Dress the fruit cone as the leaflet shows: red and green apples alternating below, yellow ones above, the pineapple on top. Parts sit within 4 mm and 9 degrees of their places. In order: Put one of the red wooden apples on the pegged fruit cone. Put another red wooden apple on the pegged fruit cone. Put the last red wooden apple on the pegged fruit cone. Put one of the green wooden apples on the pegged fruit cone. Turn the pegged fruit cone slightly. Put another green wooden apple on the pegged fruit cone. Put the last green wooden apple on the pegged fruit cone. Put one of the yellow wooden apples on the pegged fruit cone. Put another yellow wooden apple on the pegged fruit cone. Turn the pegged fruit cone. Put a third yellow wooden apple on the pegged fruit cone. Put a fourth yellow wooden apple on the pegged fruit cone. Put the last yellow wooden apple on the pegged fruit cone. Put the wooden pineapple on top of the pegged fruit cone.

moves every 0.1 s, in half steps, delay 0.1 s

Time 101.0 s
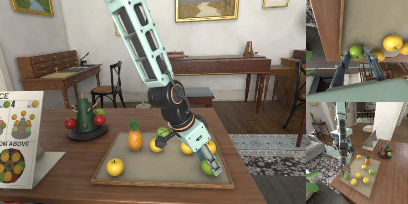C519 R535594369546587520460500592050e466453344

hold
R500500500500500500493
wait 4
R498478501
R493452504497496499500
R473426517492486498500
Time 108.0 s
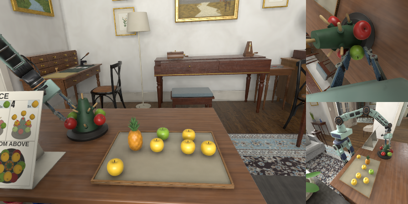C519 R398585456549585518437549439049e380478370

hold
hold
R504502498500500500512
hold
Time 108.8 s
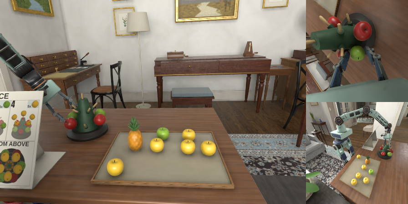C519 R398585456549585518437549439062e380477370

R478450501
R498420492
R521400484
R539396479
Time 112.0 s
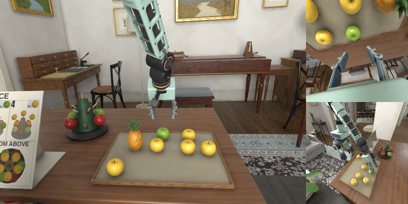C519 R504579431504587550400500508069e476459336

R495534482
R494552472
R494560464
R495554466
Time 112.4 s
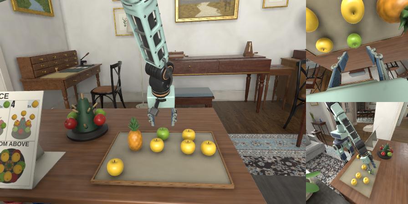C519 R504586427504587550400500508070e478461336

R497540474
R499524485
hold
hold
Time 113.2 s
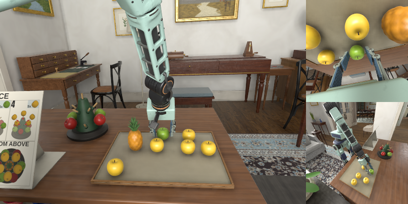C519 R503594422504587550400500508053e482466334

hold
hold
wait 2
R498476501
R488454504
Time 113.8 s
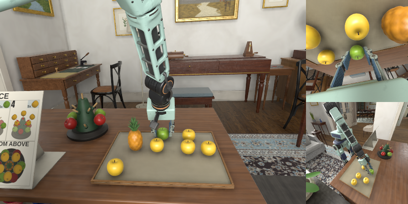C519 R503594422504587550400500508049e482466334

R457444517
R423448530
R403460539
R397470540
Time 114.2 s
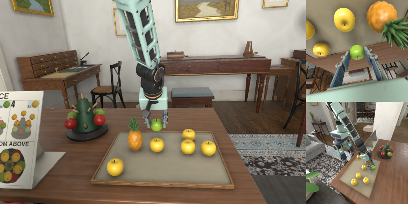C519 R494583426504586550400499508049e475456336

R391480534501504502500
R392486522503506505500
R389490505510506506500
R390494494517506507500
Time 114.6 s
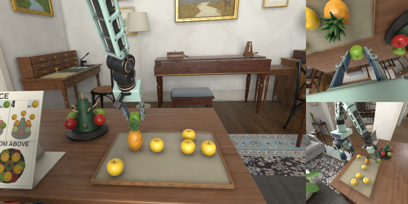C519 R472578433504586551401498511049e459448345

R395500482525504509500
R403504475533504510500
R418504474537502510500
R429504474537500510500
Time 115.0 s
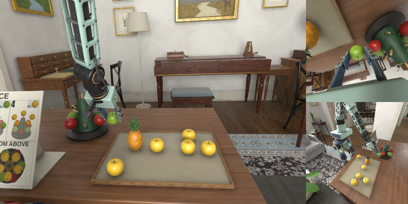C519 R449578430503576565401491514049e458447345

R441504479539498509500
R447504481540498510500
R453504484539498509500
R457504484541498508500
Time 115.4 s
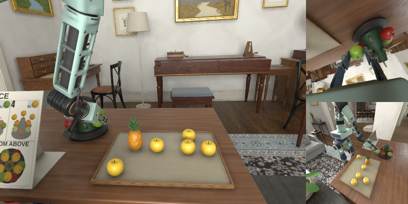C519 R435578425499555584402482511049e471462345

R458504486541496508500
R460506490538496507500
R467512497530498504500
R475516504520498503500
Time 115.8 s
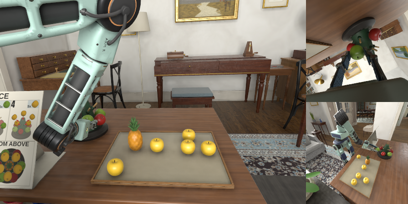C519 R426578422495529596403474502049e478485348

R487512505
R496504502503500501500
hold
hold
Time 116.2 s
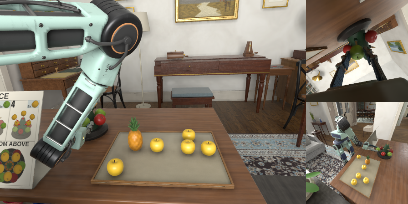C519 R422581423494520598404473500049e477495350

R499500503
R496500505
R494502506
R492502507
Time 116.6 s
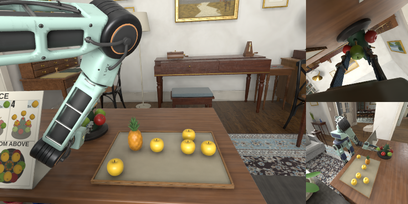C519 R422581423494520598404473500049e477495350

R495504507
R496506509
R498508508
R498508508
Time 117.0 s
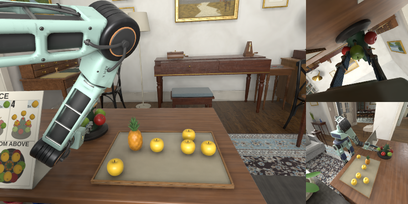C519 R421582425494520598404473500049e476496351

R498506508
R498506508
R496506509
R496506509
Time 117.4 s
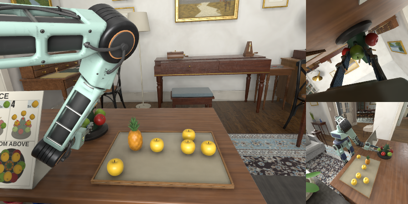C519 R420583427494520598404473500049e475497352

R497506511
R499506510
R498506508
R496506509
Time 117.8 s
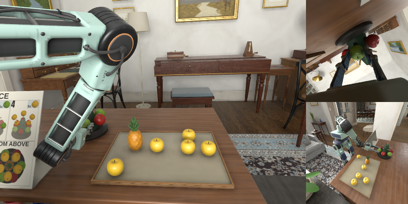C519 R420585428494520598404473500049e474498353

R497508511
R498506508
R500500500
hold
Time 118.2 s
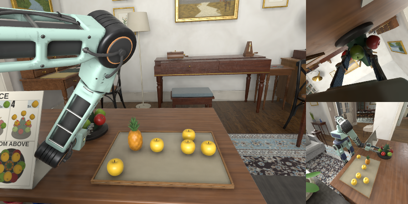C519 R420586430494520598404473500049e473500354

hold
hold
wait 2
R498500501500500500510
R498500501500500500508
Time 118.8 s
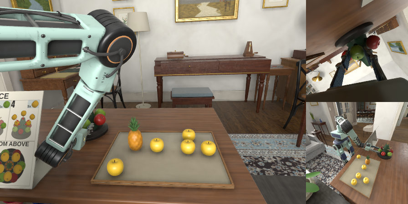C519 R420586430494520598404473500049e474499353

R500500500
hold
hold
R502492487
R508480468
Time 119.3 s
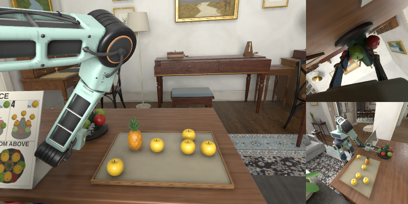C519 R420586430494520598404473500058e473499353

R522474452493498495500
R533476444480494488500
R541480441474490485500
R546486441471488484500
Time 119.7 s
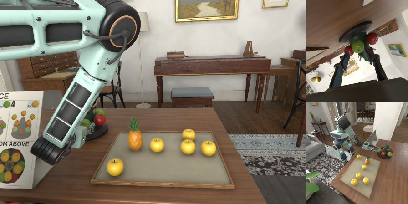C519 R424581420493527596403477499058e477488349

R547492443470488482500
R549494444468488483512
R551494443469488485500
R551492443469486485500
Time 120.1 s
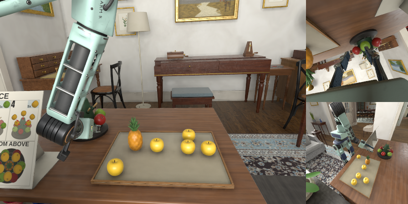C519 R433579408489549587401488494058e476464341

R552494445469484485500
R552494445469484485500
R551496443470484487500
R551494443468484488500
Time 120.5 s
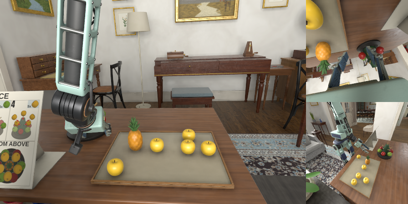C519 R444577395486567573401496485070e470445330

R551496443468482488500
R551500443471482488500
R544508451477486492500
R534518461486492494500e530512459
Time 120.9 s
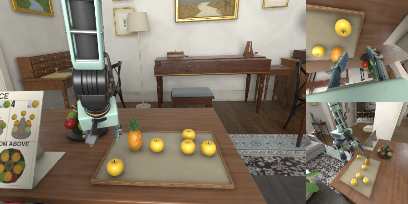C519 R454577383484583554404500472070e469435316

R517516477e520512482
Re506504494
hold
hold
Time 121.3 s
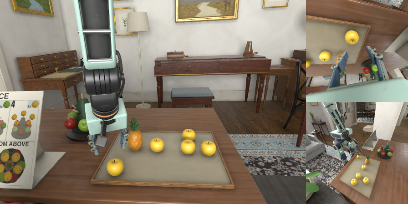C519 R459579377484586548405500468070e473437310

R505524497
R510548493
R513556486
R514552479
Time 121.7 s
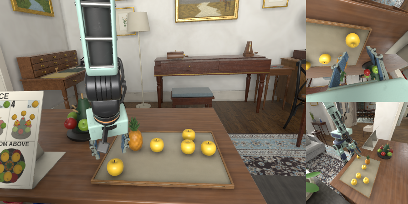C519 R459584377484586548405500468070e475440314

R509540479
R505526484499500498500
R502512492
R501504497
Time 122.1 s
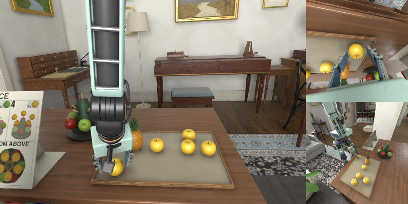C519 R461593372484586548405500468070e478447319

hold
R500500500500500500473
hold
hold
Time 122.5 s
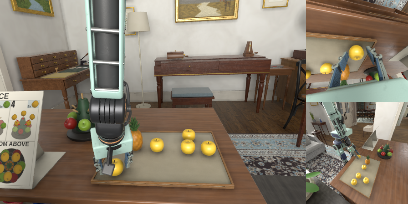C519 R462594372484586548405500468063e478447320

hold
hold
hold
R500500500500500500492
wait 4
R500478500
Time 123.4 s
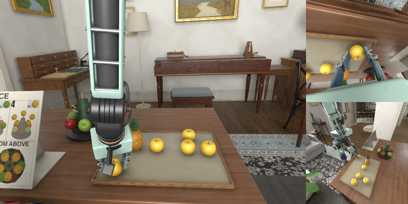C519 R462593372484586548405500468050e478447320

R497452504498502501500
R489432522497512506500
R478424544498522513500
R469432564501528518500
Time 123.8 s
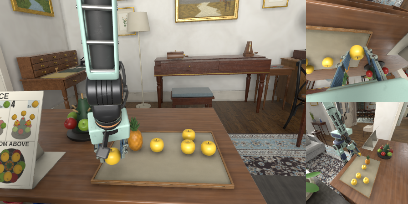C519 R460582375485587547403497475050e475440314

R460446578504530520500
R455460585507528521500
R455470585510526522500
R456474583515526524500
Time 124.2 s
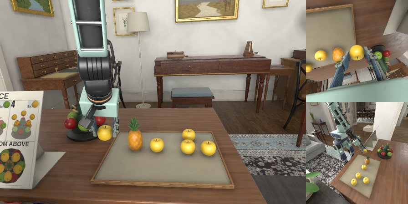C519 R452572392483583553402483495050e471436313

R460478578518526525500
R464482572520522524500
R466484568521520523500
R470484562524518523500
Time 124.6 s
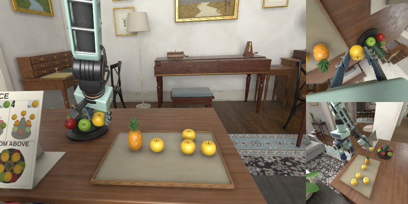C519 R444567409480573566407465510050e469438321

R470486557524516523500
R471486556527514524500
R474490553527512524500
R474490548528510523500
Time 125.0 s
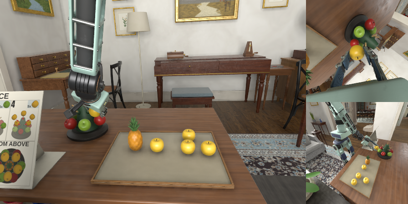C519 R438564422478556580416448513050e474447327

R475492546528508522500
R478500539520506516500
R480508531513504511500
R488506516
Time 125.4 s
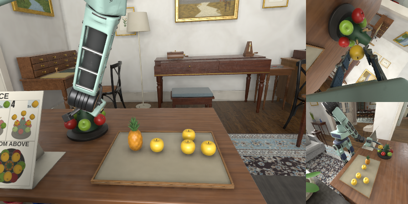C519 R433564431476538589424435507050e481462332

hold
hold
hold
R498500501
R495502503
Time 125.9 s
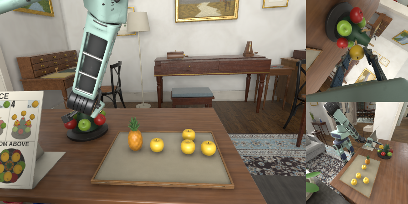C519 R432564432476537590425434507050e481465334

R491502505
R492504507
R492504507
R494506506
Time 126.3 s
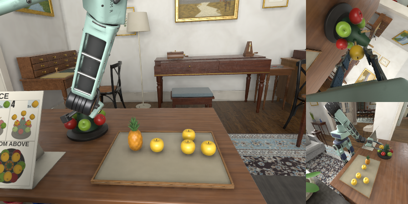C519 R430565433476537590425434507050e481465335

R494506506
R495508507
R493508508
R492508507
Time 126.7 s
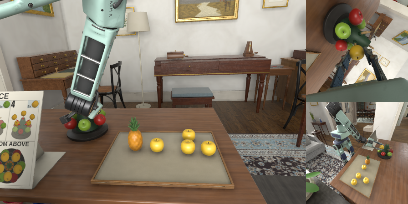C519 R429566435476537590425434507050e480467337

R494506506
R494506506
R494506506
R492508507
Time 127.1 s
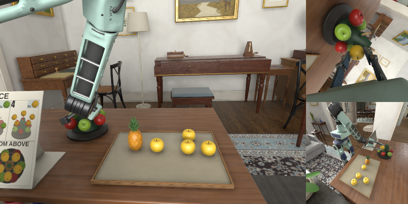C519 R428568436476537590425434507050e479469339

R492508507501500502500
R494506506
R494506506
R492506507
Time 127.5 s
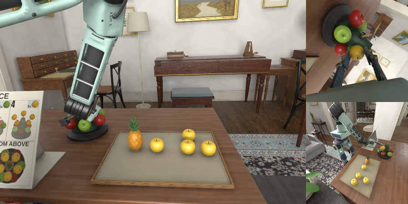C519 R426569437476536590425434507050e479471341

hold
R500500500
hold
hold
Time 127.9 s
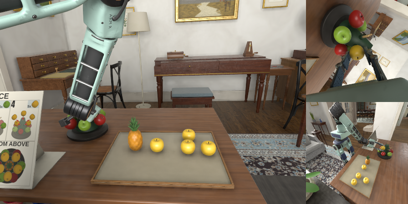C519 R426570438476536590426434507050e479472341

hold
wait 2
R498500501500500500512
hold
R500500500
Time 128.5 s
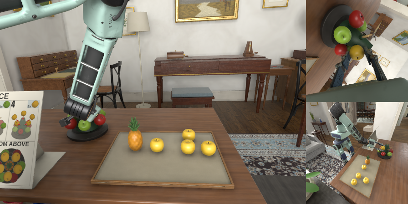C519 R426570438476536590425434507053e479471341

hold
R503496496
R512486484
R525478466501498497500
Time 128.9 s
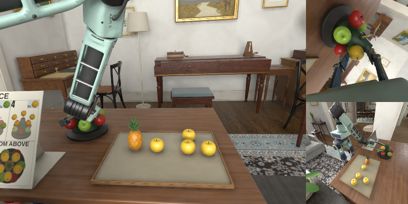C519 R426570438476536590425434507062e479471341

R541480441502494487500
R551486422505492479500
R554494414506490474500
R556502413505488472508
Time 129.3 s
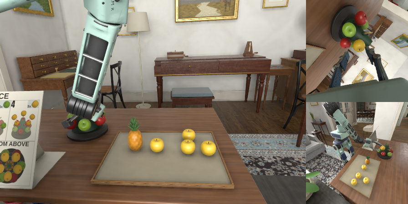C519 R434565426476537590420440503062e482464331

R557508412503486471500
R556510411503484471500
R553510412500482470500
R556512413498482471500
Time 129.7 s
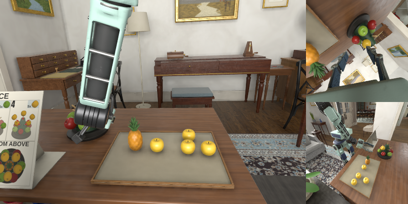C519 R445566407475539589409458493070e485457319

R561512415496482471500
R566512424494480472500
R575514441490478473500
R587516462488478474500
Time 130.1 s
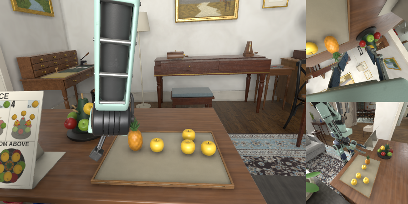C519 R458568389473547584404478481070e485450308

R588516491487476475500
R585514515485476476500
R577512533485476476500
R568510543484476479500
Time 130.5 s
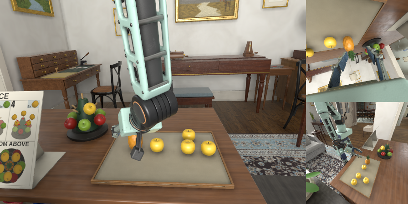C519 R476571385468559574407492465070e481446310

R563510546482476480500
R559510546483476482500
R555512543482476483500
R550516539483478484500
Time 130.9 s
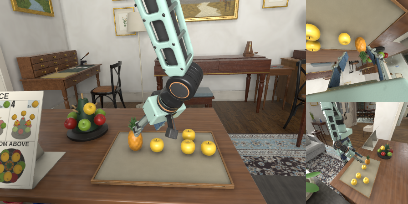C519 R490574394464572559415500448070e477449324

R535522531487484489500
R522524520492490493500
R510516510
hold
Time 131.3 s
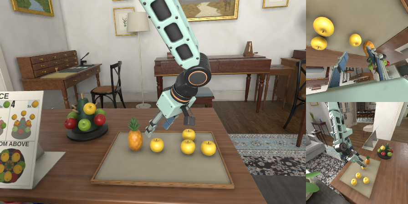C519 R498579400463581546422500437070e476456335

hold
hold
R496522497
R493546495e517526498
